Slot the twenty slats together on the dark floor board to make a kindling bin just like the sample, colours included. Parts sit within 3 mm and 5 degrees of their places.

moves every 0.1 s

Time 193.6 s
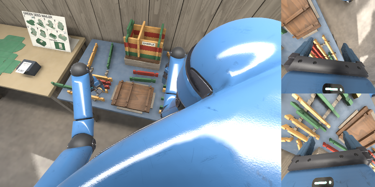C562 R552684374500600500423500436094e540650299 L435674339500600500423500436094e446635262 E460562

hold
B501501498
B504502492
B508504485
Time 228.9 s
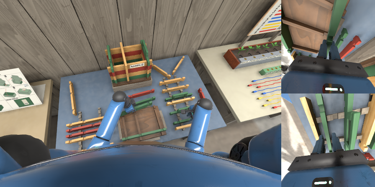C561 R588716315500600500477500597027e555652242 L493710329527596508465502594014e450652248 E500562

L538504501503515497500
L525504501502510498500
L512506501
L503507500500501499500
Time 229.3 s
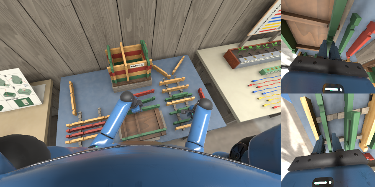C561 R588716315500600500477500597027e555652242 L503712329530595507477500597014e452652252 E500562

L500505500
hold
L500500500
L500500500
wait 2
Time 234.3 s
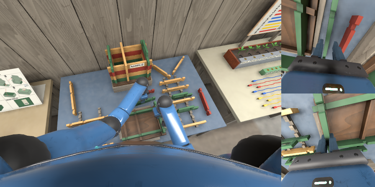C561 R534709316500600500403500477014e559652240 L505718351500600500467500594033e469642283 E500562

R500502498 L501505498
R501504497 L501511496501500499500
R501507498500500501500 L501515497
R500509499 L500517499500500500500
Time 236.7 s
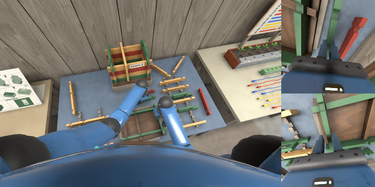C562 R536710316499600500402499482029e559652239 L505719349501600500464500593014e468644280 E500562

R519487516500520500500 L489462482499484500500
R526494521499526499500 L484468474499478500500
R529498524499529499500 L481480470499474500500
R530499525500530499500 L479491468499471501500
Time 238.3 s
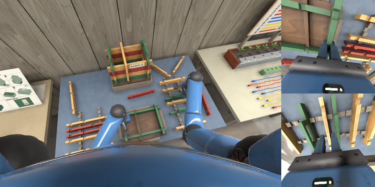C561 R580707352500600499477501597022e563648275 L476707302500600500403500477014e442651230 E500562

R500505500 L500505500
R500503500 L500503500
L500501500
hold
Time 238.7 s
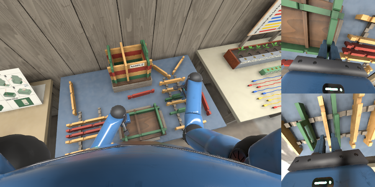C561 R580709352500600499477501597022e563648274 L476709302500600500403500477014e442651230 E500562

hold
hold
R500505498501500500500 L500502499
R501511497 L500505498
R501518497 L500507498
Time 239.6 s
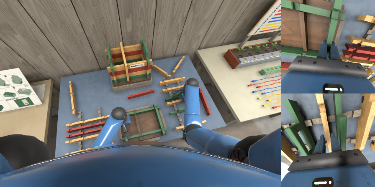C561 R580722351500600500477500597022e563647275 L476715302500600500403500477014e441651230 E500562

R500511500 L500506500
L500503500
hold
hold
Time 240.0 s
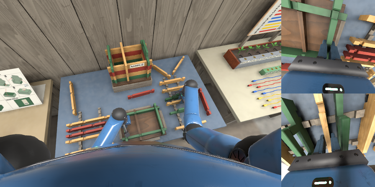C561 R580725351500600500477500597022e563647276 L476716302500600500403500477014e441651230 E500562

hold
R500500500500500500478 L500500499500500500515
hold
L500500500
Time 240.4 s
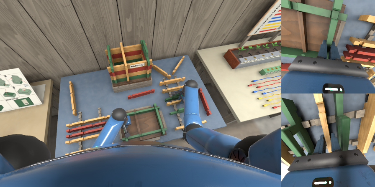C561 R580725351500600500477500597022e563647275 L476716302500600500403500477014e441651230 E500562

hold
L500500500
hold
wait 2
R499491500 L499490500
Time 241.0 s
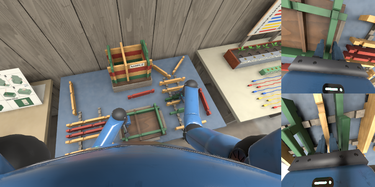C561 R580725351500600500477500597014e563647275 L476716302500600500403500477029e441651230 E500562

R496480498500498500500 L497481501
R488470494500494500500 L488479505
R479465488500489500500 L478483510501499501504
R471465484500484500500 L464491518503498501500
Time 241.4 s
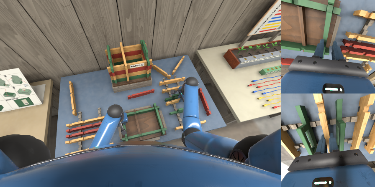C561 R575713349500600501468499595014e561649269 L471708304500600501403500477029e442651229 E500562

R465470481499481500500 L453499524504498502500
R461477480499479500500 L447503526505498502500
R459484479499477500500 L445505527505499502500
R458490477499477500500 L445505528504499503500
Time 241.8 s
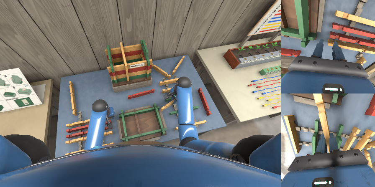C561 R558702340501600501440500580014e557651260 L448709315498600507403500474033e449651231 E500562

R457495477499477500500 L445505528505498503500
R457498477499476501500 L445505528505498502500
R457500477500476501500 L445505527505498502500
R457501477500476501500 L445505527505498503500
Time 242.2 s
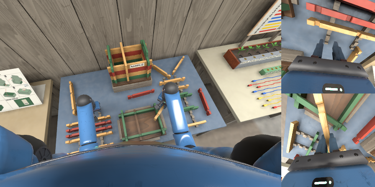C561 R539701330501600500416500554014e556652252 L424711328496599514404500471033e450652243 E500562

R457501477499476500500 L445505528505498503500
R457501477499477500500 L445504528504498502500
R457502477499477501500 L445504528504498502500
R457505477499476501500 L445504528505498502500
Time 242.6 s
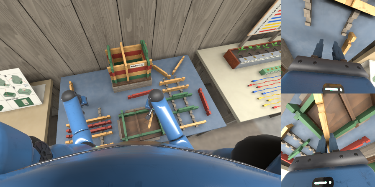C561 R521701320501600500402501521014e555652249 L400713340493598520405500469033e442651258 E500562

R458507477499476501500 L446504527505498502500
R459508477500477501500 L449504526505498502500
R462508479500479501500 L454505524504499502500
R471508484499484500500 L466505518503499501500
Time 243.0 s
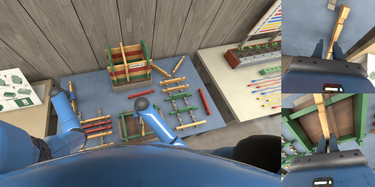C561 R503705310501600500401501487014e554652249 L377716351491596526406500466033e430647272 E500562

R481507490499490501500 L479505512502499501500
R491507495500495501500 L489503506
R498507498 L496500503501500501500
R500506500
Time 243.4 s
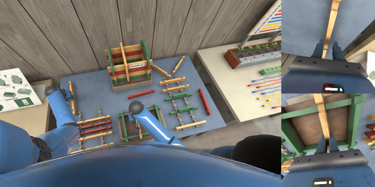C562 R498708307500600500403500477014e553652250 L371717354490595528406500466033e426644276 E500562

R500503500
hold
hold
hold
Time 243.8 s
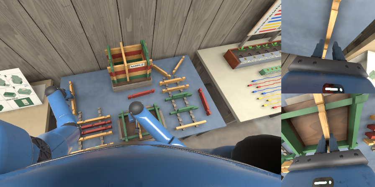C561 R498709307500600500403500477014e553652250 L371717354489595529406500466033e426644276 E500562

R501502499 L502506499
R501505498 L504511499
R501508498 L503515499
R500509499 L501516500
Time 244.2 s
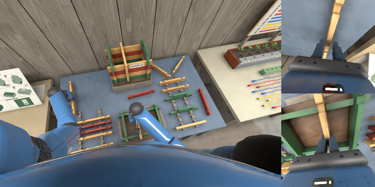C561 R498711307500600500403500477014e553652250 L372722354489595529406500466033e425644277 E500562

R500510500 L500514500
R500510500 L500510500
R500508500 L500505499
R500506500
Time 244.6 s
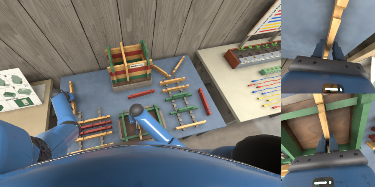C561 R498716307500600499403500477014e553652249 L372726354489595529406500466033e425643278 E500562

R500503500
hold
hold
R500500500
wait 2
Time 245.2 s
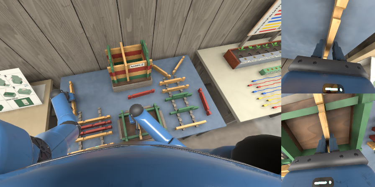C561 R498716307500600500403500477014e553652250 L372726354489595529406500466033e424643278 E500562

hold
R500500500500500500515 L500500500501500500467
hold
R500501500
hold
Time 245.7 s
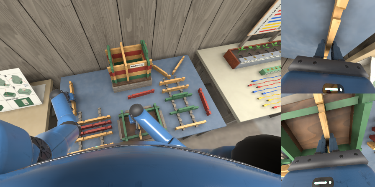C561 R498716307500600500403500477014e553652250 L372726354489595529406500466018e425643278 E500562

hold
hold
hold
hold
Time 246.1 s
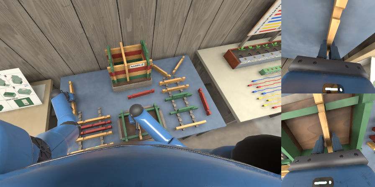C561 R498716307500600500403500477029e553652250 L372726354489595530406500466014e425643277 E500562

R501490500500501500500 L501490500
R504480500 L502479500
R513478500500503500500 L508472499499498499500
R525482501500506500500 L518470497499495499500
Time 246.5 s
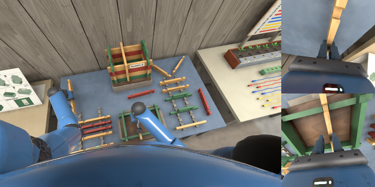C561 R502709307500600500402500481029e555652248 L375717354489595528407500463014e428645275 E500562

R540489502500509500500 L533476494499490499500
R552495503500512500500 L546484492498486498500
R558499503500513500500 L552488491498485498500
R559500503500513499500 L553489491498484498500
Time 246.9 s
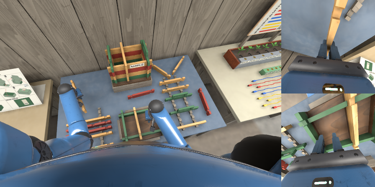C561 R525707309499600499400499499029e561652239 L394710350486596523417501445014e438649266 E500562

R558500503500513499500 L553490491498484498500
R558500504500513499500 L553490491498484498500
R558500504501514499500 L554490491499483498500
R559500504501514499500 L554490491499483499500
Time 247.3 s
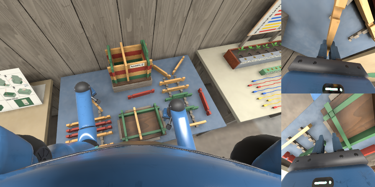C561 R551706310499600500402499520029e559651231 L418705346482597517434501425014e446651259 E500562

R560500504500513498500 L554490491499484499500
R560500504500513498500 L554490491499484499500
R559500504500514499500 L554491492499483500500
R558500504500514499500 L554493492499483500500
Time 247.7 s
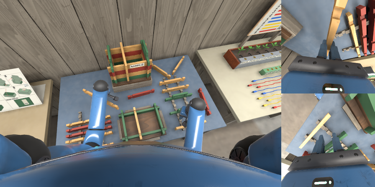C561 R576706311499600500408499540029e554652234 L442701342478597511455500411014e449652256 E500562

R558500504500513499500 L555494491499484500500
R555500503500512499500 L555495491499484500500
R542500502499509498500 L555496491499483500500
R528500502499506498500 L555497491499483501500
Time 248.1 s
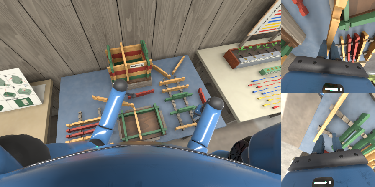C561 R597706312500600499416500554029e556652244 L466698338475597504479499402014e453651259 E500562

R514499502500503499500 L555497491500484501500
R504499501 L555496491501484501500
L555496491502483500500
L555496492503484499500
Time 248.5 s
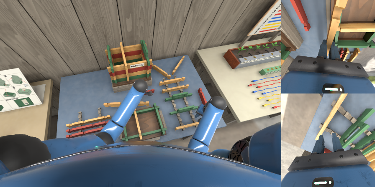C561 R599706313500600500416500555029e557652245 L490697334473596500504501400014e462649266 E500562

L552499492502485499500
L545502493500487501500
L531507495498491502500
L517510496497494503500
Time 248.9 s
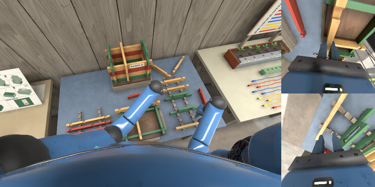C561 R599706313500600500416500555029e556652245 L506699331471596494521501402014e471646272 E500562

L507510498498497502500
L501508500
L499505499
L500502499
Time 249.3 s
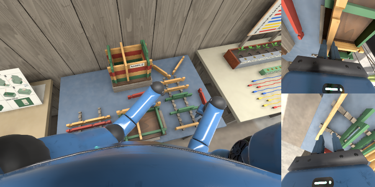C561 R599706313500600500416500555029e557652245 L508702330470595493523500403014e473645274 E500562

L501501500
hold
hold
hold
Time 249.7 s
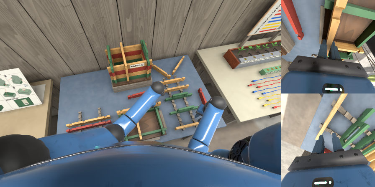C561 R599706313500600500416500555029e557652245 L508702330470595493523500403014e473645274 E500562

L500502498
L500505497500500501500
L500507498
L500508499
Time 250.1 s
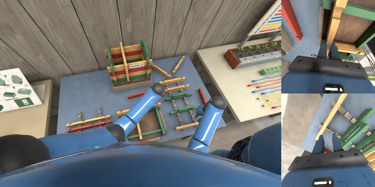C561 R599706313500600500416500555029e557652246 L508705330469595493523500403014e473645274 E500562

L500509500
L500511500
L500509500
L500506500
